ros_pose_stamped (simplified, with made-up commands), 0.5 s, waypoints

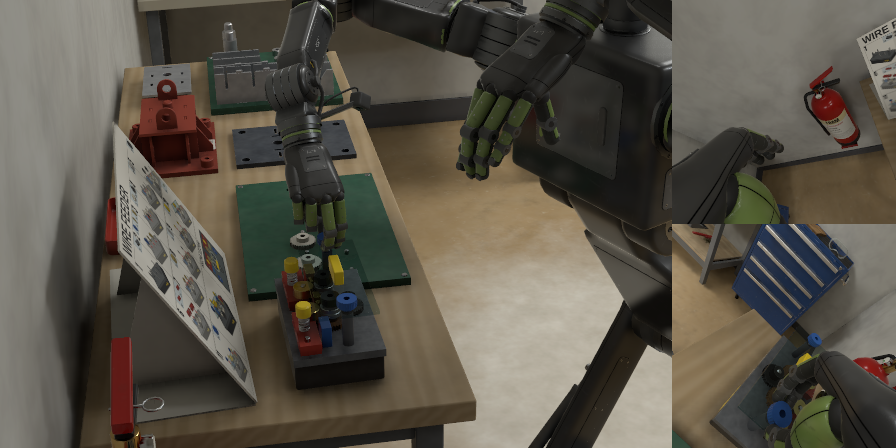R 408 -185 996, 1 0 -100, 24 97 0, 22, tips 15 28 125, 24 65 125, 6 65 126, -10 40 66, -21 39 59. L 403 210 1279, 0 0 -100, -100 0 0, 96, tips 15 12 123, 21 -106 124, 4 -106 125, -13 -107 122, -28 -104 102. Base. Camera 1109 1028 1766, -45 -76 -47, -85 53 -4
right_pose: {position: {x: 0.4081, y: -0.1852, z: 0.9957}, orientation: {x: 0.120, y: 0.993, z: -0.001, w: 0.007}}
right_gripper: {position: 0.0222}
right_thumb: {thumb_x: 0.0153, thumb_y: 0.0279, thumb_z: 0.1247}
right_index: {index_x: 0.0238, index_y: 0.0646, index_z: 0.1254}
right_middle: {middle_x: 0.0062, middle_y: 0.0655, middle_z: 0.1261}
right_ring: {ring_x: -0.0098, ring_y: 0.0404, ring_z: 0.0657}
right_little: {little_x: -0.0212, little_y: 0.0391, little_z: 0.0592}
left_pose: {position: {x: 0.4026, y: 0.2103, z: 1.2786}, orientation: {x: 0.708, y: -0.707, z: -0.001, w: 0.001}}
left_gripper: {position: 0.0960}
left_thumb: {thumb_x: 0.0150, thumb_y: 0.0120, thumb_z: 0.1231}
left_index: {index_x: 0.0211, index_y: -0.1056, index_z: 0.1242}
left_middle: {middle_x: 0.0040, middle_y: -0.1062, middle_z: 0.1253}
left_ring: {ring_x: -0.0125, ring_y: -0.1069, ring_z: 0.1215}
left_little: {little_x: -0.0281, little_y: -0.1044, little_z: 0.1022}
base: {forward: 0.0000, left: 0.0000, turn_left: 0.000}

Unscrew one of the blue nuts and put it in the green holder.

right_pose: {position: {x: 0.4082, y: -0.1873, z: 0.9948}, orientation: {x: -0.228, y: 0.974, z: -0.003, w: 0.003}}
right_gripper: {position: 0.0034}
right_thumb: {thumb_x: 0.0171, thumb_y: 0.0475, thumb_z: 0.1177}
right_index: {index_x: 0.0225, index_y: 0.0551, index_z: 0.1223}
right_middle: {middle_x: 0.0062, middle_y: 0.0550, middle_z: 0.1212}
right_ring: {ring_x: -0.0098, ring_y: 0.0404, ring_z: 0.0610}
right_little: {little_x: -0.0203, little_y: 0.0391, little_z: 0.0558}
left_pose: {position: {x: 0.4032, y: 0.2104, z: 1.2784}, orientation: {x: 0.708, y: -0.706, z: 0.000, w: 0.001}}
